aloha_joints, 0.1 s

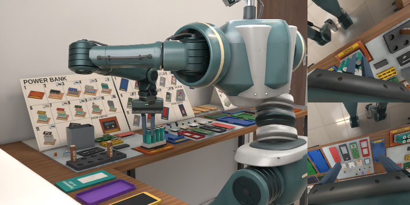R joints 89 43 -75 125 -82 102 -98, 347 -140 217, 0 0 -100, 0 100 0, 110. L joints 91 47 -108 127 80 -76 36, 339 159 72, 0 0 -100, 71 70 0, 17. Torso joints 347. Base. Camera -625 949 402, 75 -64 -17, -65 -76 -2
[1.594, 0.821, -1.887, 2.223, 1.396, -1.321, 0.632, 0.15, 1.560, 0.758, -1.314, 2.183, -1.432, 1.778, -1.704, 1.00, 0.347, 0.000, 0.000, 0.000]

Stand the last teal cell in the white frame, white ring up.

[1.594, 0.821, -1.887, 2.223, 1.396, -1.321, 0.632, 0.29, 1.560, 0.758, -1.314, 2.183, -1.432, 1.778, -1.704, 1.00, 0.347, 0.000, 0.000, 0.000]
